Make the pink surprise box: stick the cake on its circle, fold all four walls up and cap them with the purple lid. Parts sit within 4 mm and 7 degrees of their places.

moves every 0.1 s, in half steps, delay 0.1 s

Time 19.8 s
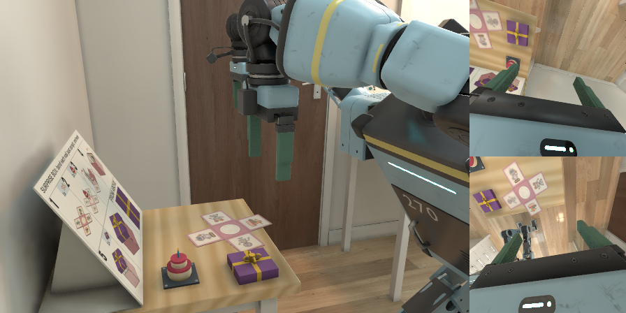C518 R504552503500600500470500596110e562517549 L511552392500600500530500404110e562517338

hold
B500499501
B498497503
B497495507
B495492510
B493489513
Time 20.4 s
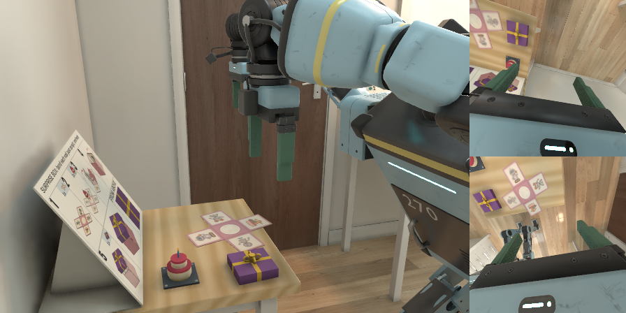C518 R503552503500600500469500595110e560517551 L512552392500600501531501405110e564517339

B492486517
B491484520
B489481523
B488479526
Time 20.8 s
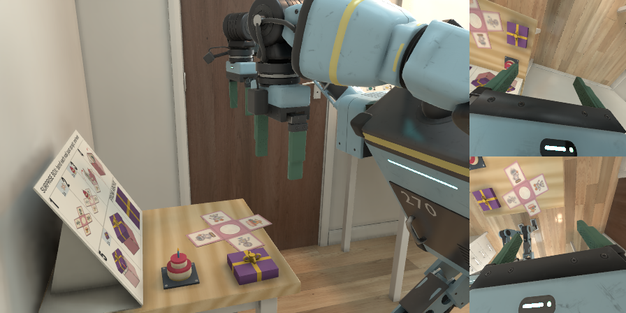C518 R501552503500600500464500593110e555517554 L516552393500600501536501407110e571518343

B487476529
B485474531
B484472534
B483471536
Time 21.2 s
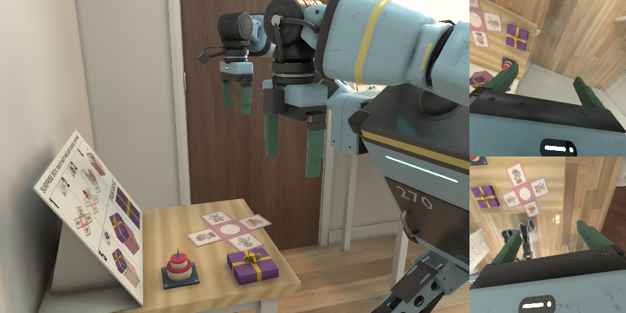C518 R498552504500600500456500590110e546517559 L522552395500600501544501410110e583518350

B482469538
B482467540
B481465542
B480463544
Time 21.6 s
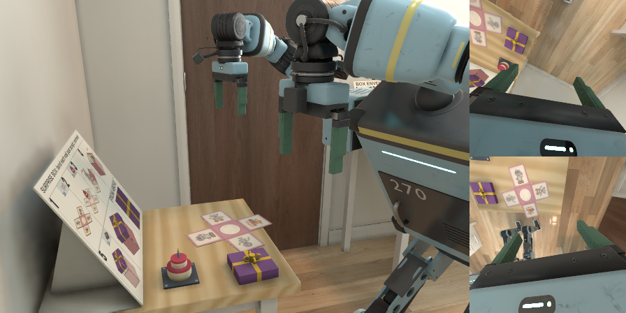C518 R493551503500600501445500584110e534517564 L530552398500600501555501416110e596518362

B480462545
B479462547
B478461548
B478460548
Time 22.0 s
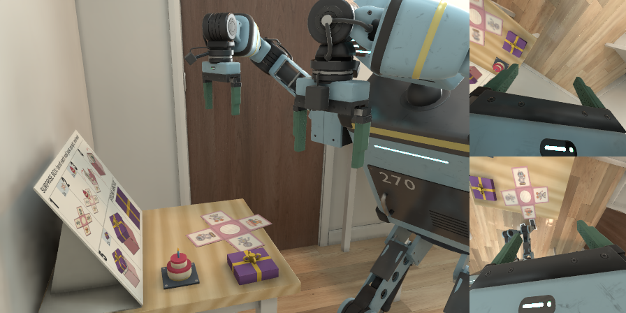C518 R487552502500600501434500575110e520517568 L539552403500600500566501425110e610518376

B478460548
B478460549
B478460549
B478459549
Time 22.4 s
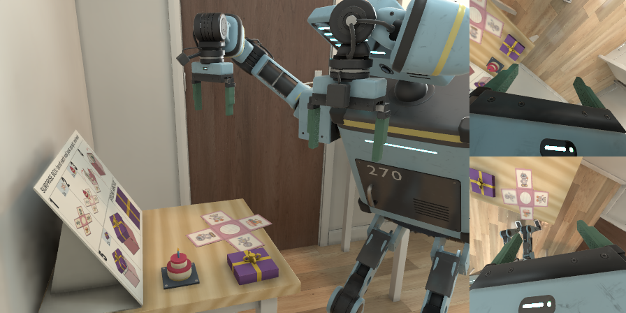C518 R482552500500600501423500564110e504517570 L548552410500600500576501436110e621518394

B478460548
B479461547
B479461547
B479462546
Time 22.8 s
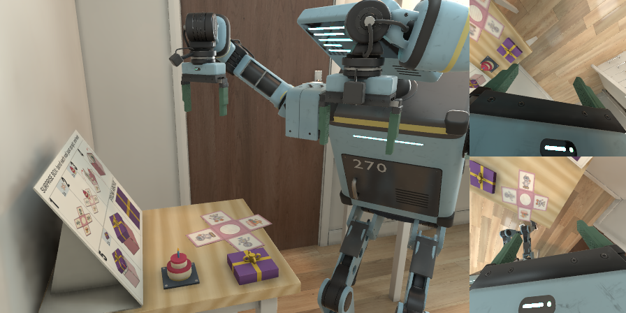C518 R476551497500600501414500551110e488517570 L556552419499600500586501449110e630518413

B480463545
B481465542
B481466541
B482468539
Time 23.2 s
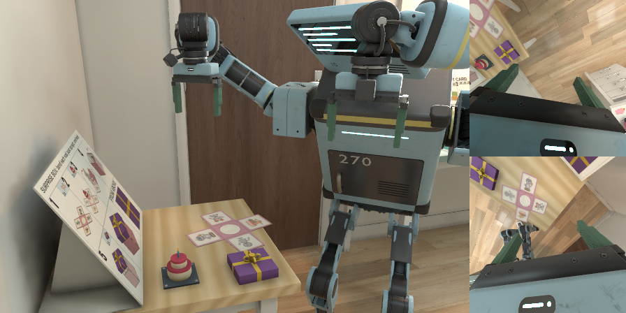C518 R472552494500600500409500541110e474517568 L561552426500600500591501459110e636518431

B483470537
B484472534
B485474532
B486476529
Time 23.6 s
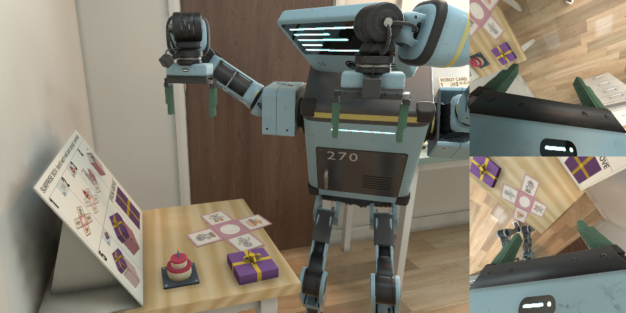C518 R469552491500600500405500530110e463517565 L564552433499600500595501470110e638518446

B488478526
B489480524
B490483521
B491486518
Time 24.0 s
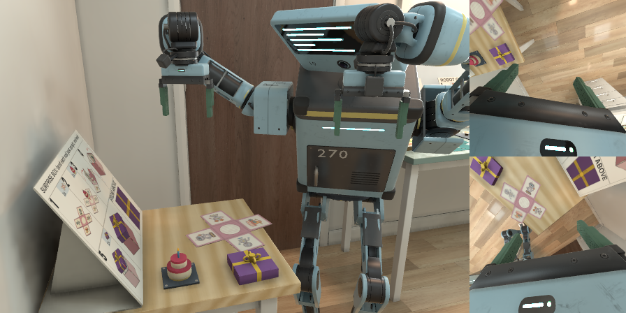C518 R467552489500600500403500523110e456517562 L566552439500600500597500477110e639518456

B493489514
B495491511
B497494508
B498496505
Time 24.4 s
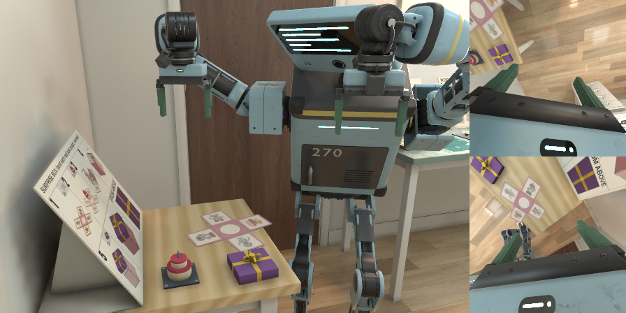C518 R466552487500600500402500519110e452517560 L568552441500600500598500481110e640518461

hold
hold
hold
R501514482500510500500 L491520515508490508500
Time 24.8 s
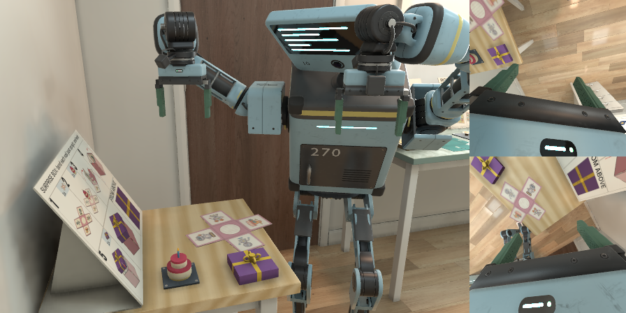C518 R466552487500600500402500518110e452517560 L568552442500600500598500482110e639518462

R503530460500520500496 L479542533516480517500
R505546439500530500500 L468566546524470527500
R507556425500538500493 L457580557530462535500e548556471
R507564414500544500500 L452586566536456539500e557566471
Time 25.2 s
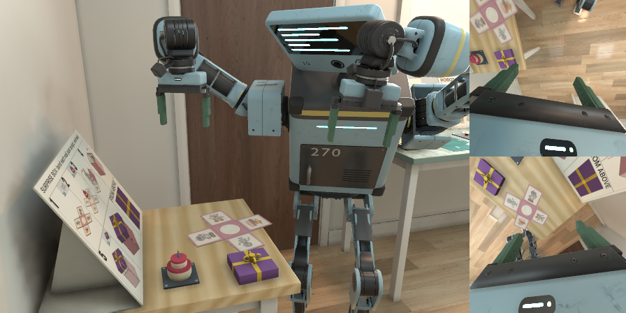C518 R467561475500600501408500539103e455513551 L561565451480597514598520505110e647526456

R507568410498546501496 L451588569539454540500e556572474
R507570408498546501500 L451590569538454543500e554572479
R507570408497546499497e522506408 L450588567538454543500
R507568410497546499500e510530411 L452584562537454541500
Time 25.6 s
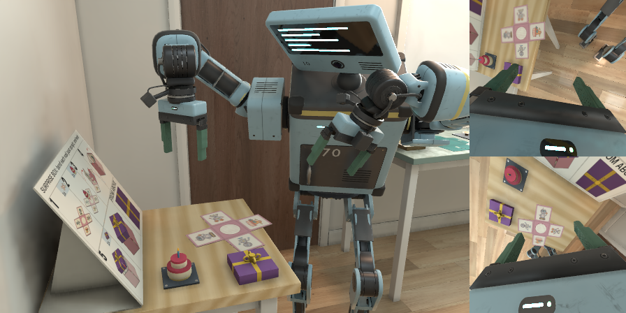C518 R468574458500600501424499565096e460512531 L551582464449582525583539540110e657541452

R505566415498544501497e502550417 L454580556536456539500
R504548438498532501500e503540440 L468558542528468530500
R503530462497520499500e505522465 L482534525517480519500
R502518475497514499500e503514477 L487522514511486515500
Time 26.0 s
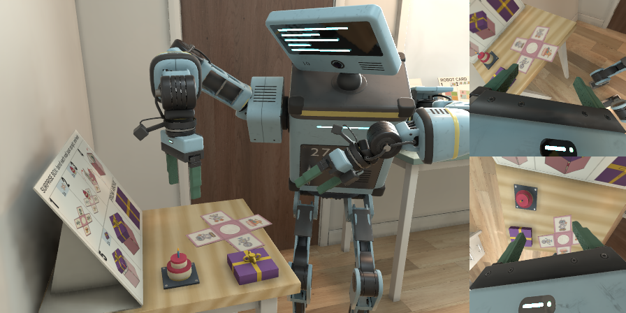C518 R469586442500600501444499583093e461519518 L543597474425561524557543570110e660549451

R501518478500512500500e503516477 L488524514510488513500e495508498
R501518476500512500500e503518477 L489524511511488511500e498528494
R501520476500512500500e504520479 L490524517511488511500e503572497
R501518476498512501497e504520479 L487520516509488511500e515624500
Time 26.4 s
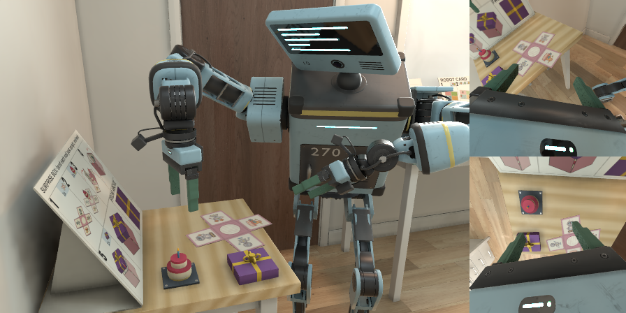C518 R470591437500600501453500588093e462523512 L540602478416551521545542579110e659556450

R501520478498512501500e502522480 L488522512512486512500e519662514
R500524478500512500500e501524478 L488526507513484514500e515668531
R499528477500512500500e501526478 L487528505513482514500e509660546
R499528477500512500500e502528480 L486528508513482514500e503644558
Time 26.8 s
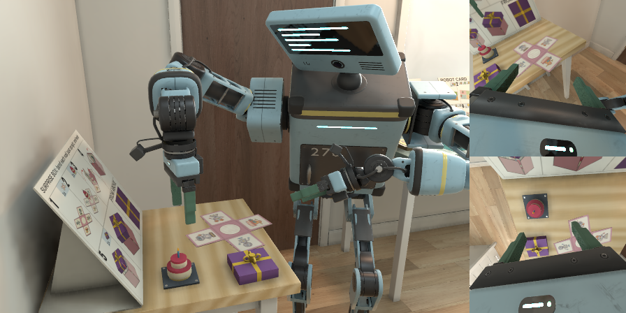C518 R470595432500600500461500592090e463528507 L538607480411542516533539586110e662591456

R498528479500510500500e502528480 L487528510513482514500e500628565
R498528479500510500500e503526481 L487530510513482516500e497618575
R496534480500510500500e505526481 L485534511517480519500e497620595
R493542483500508500500 L482542510520476522500e493622616
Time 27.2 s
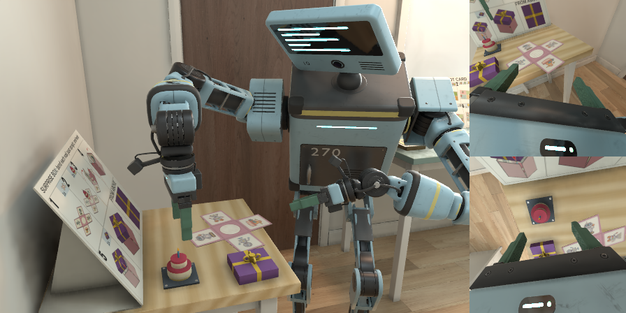C518 R469602427500600500469500595090e464534503 L534614482404528506515531594110e662618472

R491546484500506500500 L482546510521472524500e488612631
R492544486498506501500 L482548510522470526500e485596643
R494538492 L481552510525468528500e479582661
R492530497 L482554510527468528500e472564664
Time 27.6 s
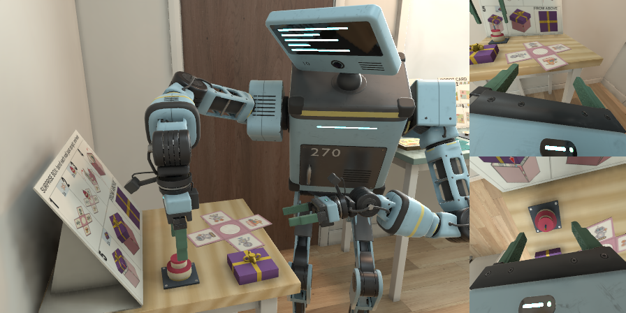C518 R468612424500600500473500596090e464540499 L530625484401510487489514598110e658639503

R496518500 L486544508520474522500e469540637
R497508499 L490532507513480516500e473520600
L494516502508490509500e481508558
L498506501503496503500e491504525
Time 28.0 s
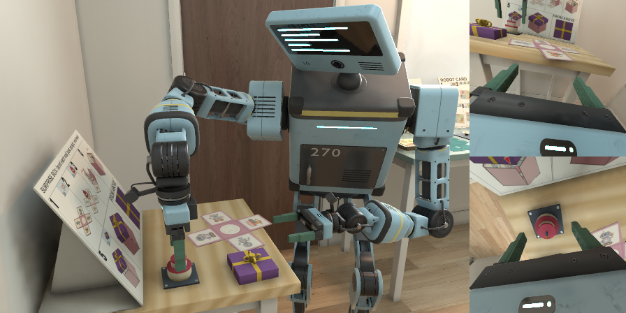C518 R467614424500600500473500596090e464541499 L528632485403500474474501597110e653645525

Le496502510
hold
hold
R500502500500500500477
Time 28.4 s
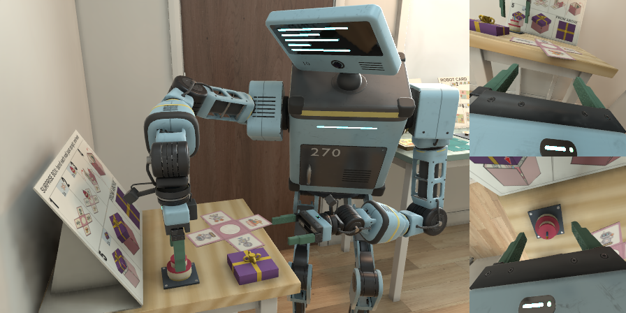C518 R467614424500600500473500596090e464541499 L528633485404500473473500596110e653645526

R502508499
R502516499500500500460
R502518499500500500473
R502516499
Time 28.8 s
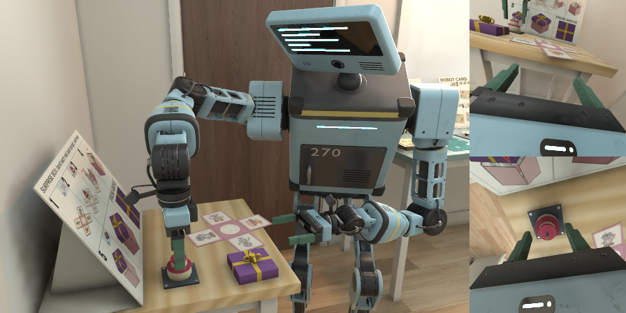C518 R467617424500600500473500596051e464542498 L528633485404500473473500596110e653645526

hold
R500502500
R500500500500500500481
hold
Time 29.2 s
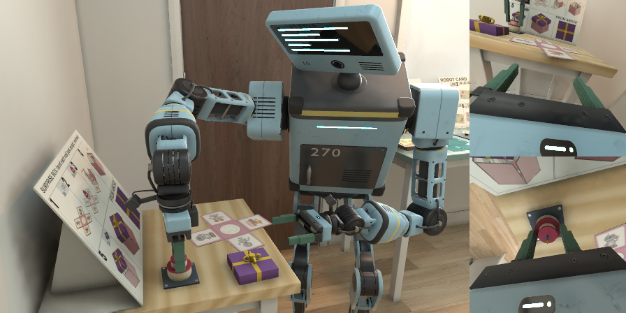C518 R467618424500600500473500596039e465543498 L528632485404500473473500596110e653645526

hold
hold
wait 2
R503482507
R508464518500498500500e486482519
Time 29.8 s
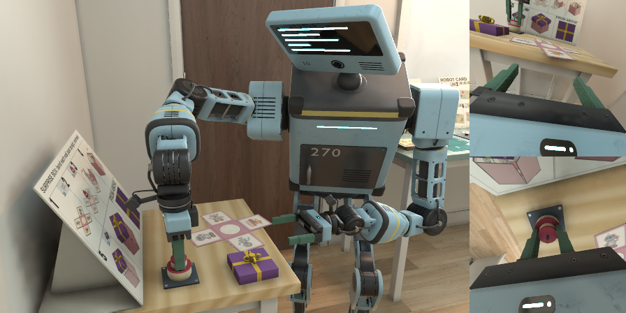C518 R468618424500600500473500596033e464542499 L528633485404500473473500596110e653645526

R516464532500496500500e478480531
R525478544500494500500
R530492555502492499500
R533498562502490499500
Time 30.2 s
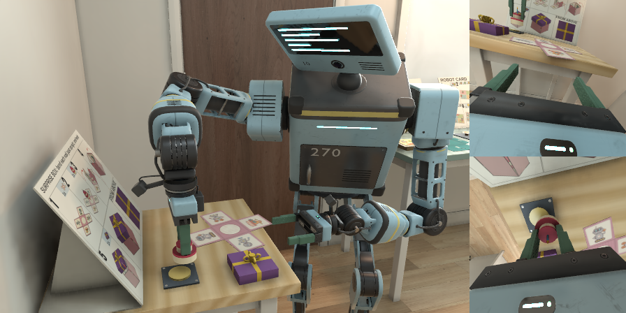C518 R472612432500600499469500595034e459537507 L528633485404500473473500596110e653645526

R539502577500488500500
R546502589500486500500
R548502593500486500500
R548504593502486499500
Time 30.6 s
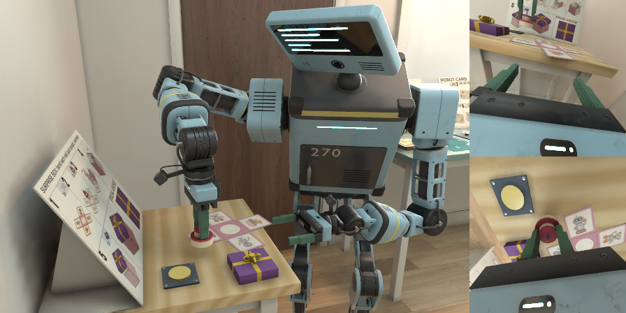C518 R482612452500600499459501591033e452534520 L528632485404500473473500596110e653645526

R546504589502486499500
R543504582502488499500
R534506566502490499500e485512530
R525510548501492502500
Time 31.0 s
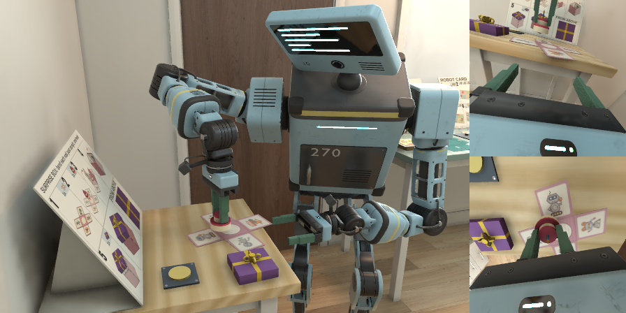C518 R491613468500600500452500588033e448535530 L528632485404500473473500596110e653645526

R515520531
R510526518502498499500
R504518509
R501506502
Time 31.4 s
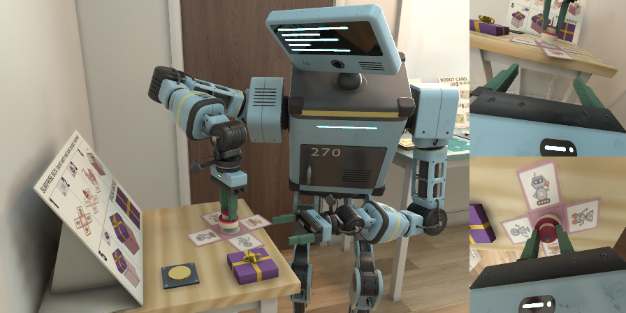C518 R494617475500600500449500586033e447536530 L528633485404500473473500596110e653645526

R500502500
hold
hold
hold
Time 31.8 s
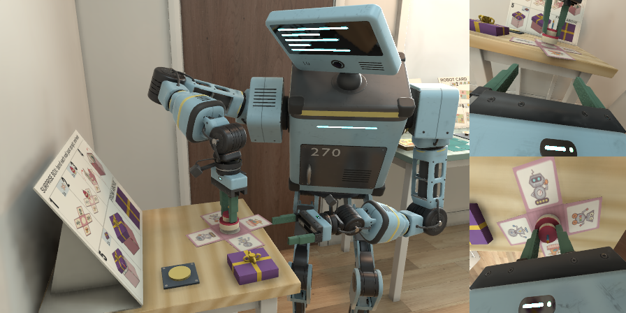C518 R494618475500600500449500586033e447537530 L528632485404500473473500596110e653645526

R502508504
R502516506500498500500
R502516504
R501512502
R500510500
